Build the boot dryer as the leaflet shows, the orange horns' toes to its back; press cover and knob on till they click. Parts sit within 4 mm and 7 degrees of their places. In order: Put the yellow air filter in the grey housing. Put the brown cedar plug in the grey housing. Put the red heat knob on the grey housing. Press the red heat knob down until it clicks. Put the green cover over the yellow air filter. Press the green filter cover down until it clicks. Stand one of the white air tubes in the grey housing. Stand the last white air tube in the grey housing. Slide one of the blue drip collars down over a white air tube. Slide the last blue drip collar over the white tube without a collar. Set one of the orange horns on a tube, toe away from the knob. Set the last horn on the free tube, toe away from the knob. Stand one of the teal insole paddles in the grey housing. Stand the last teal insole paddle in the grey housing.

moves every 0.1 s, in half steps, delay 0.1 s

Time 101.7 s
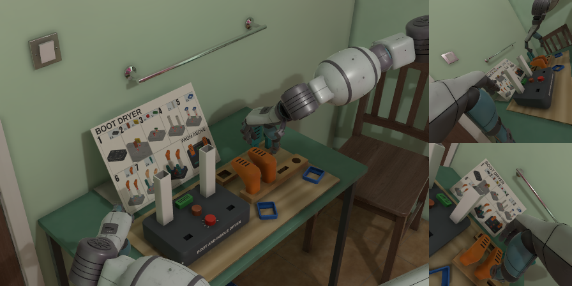C535 R545745594511596524420494560064t522516653i530600654m506600654e658664615 L451743484500591542501542409119t522514652i530370654m506370654e547708390

R586550538511496491500e563502512
R587552537511496491500
R586548538511496491500
R589550537512496489500
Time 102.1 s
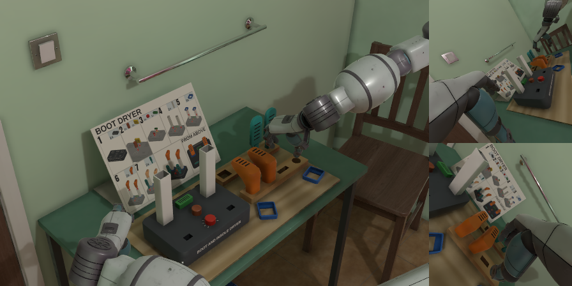C535 R564755603516593533418494557064t522516653i530600654m506600654e673665618 L450743484500591542501542409119t522514652i530370654m506370654e547708390

R587552537513496492500
R585554536513496492500e551502504
R579558534511498491500e544502502
R559564525506498494500e526512498
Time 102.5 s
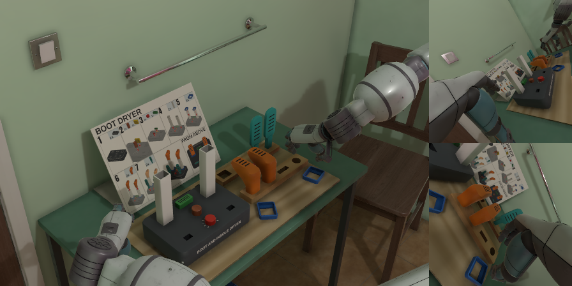C535 R584766611521588542416494554064t522516653i530600654m506600654e686666619 L451743484500591542501542409119t522514652i530370654m506370654e547708390

R537566516506498496500e508518496
R518558508e495520496
R503538503e490514497
R498518499
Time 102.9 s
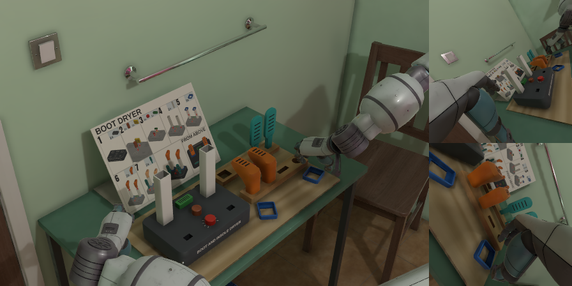C535 R591779614523586545415495553064t522516653i530600654m506600654e689670618 L451743484500591542501542409119t522514652i530370654m506370654e547708390

R501506498
hold
hold
hold
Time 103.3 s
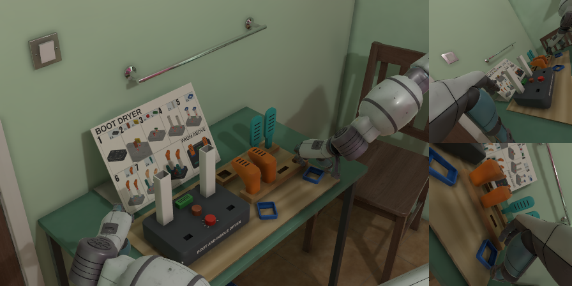C535 R591780614523586545415495553064t522516653i530600654m506600654e688670618 L450743484500591542501542409119t522514652i530370654m506370654e547708390

hold
R492504491
R487510483
R488524486
R494536494
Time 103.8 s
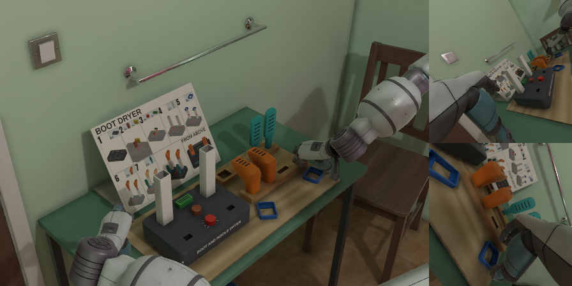C535 R590781612523586545415495553064t522516653i530600654m506600654e686672618 L451743484500591542501542409119t522514652i530370654m506370654e547708390

R499536497
R499526497
R498514499
hold
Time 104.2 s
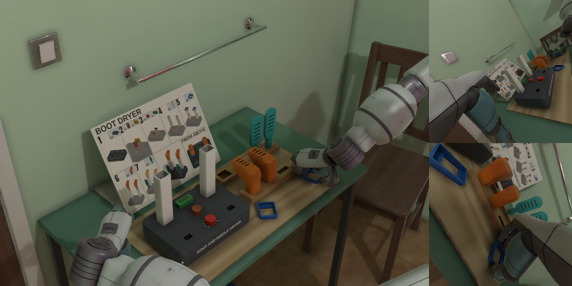C535 R589788612523586545415495553064t522516653i530600654m506600654e683676617 L450743484500591542501542409119t522514652i530370654m506370654e547708390

Rt500500501
hold
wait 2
Rt500504500i500496500m500497500
Ri500495500m500495500
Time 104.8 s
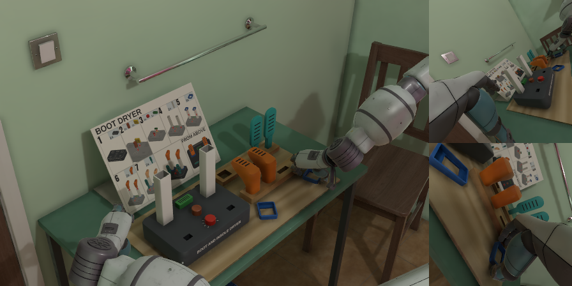C535 R588788611523586545415495553063t521516654i530600654m506600654e683676616 L450743484500591542501542409119t522514652i530370654m506370654e547708390

Rt500505500i500495500m500495500
Ri500495500m500495500
Rt501504500i500496500
Rt501502500i500499500m500499500
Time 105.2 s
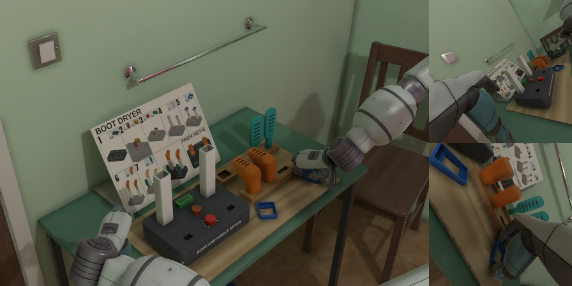C535 R589789611523586545415495553056t521518654i530595654m506594654e683676616 L451743484500591542501542409119t522514652i530370654m506370654e547708390

Rt501508499i500497500m500499500
Rt501513498i500494499m500498499
R502494501t502515498i499492499m500497499
R500480500t502515498i499489498m500495499
R498458499i499488498e510476508
